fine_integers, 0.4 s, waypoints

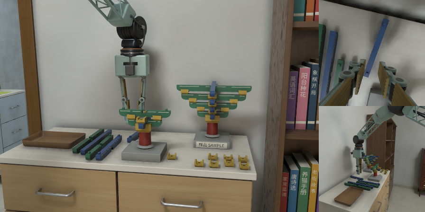R 927 -338 93, 0 0 -100, 9 -100 0, 32. Camera -260 -678 378, 96 19 -19, 20 -98 -1
92747,-33782,9275,31361,1359,-75,3217

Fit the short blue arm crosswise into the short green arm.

93592,-33727,5091,31295,-1737,-24,3217
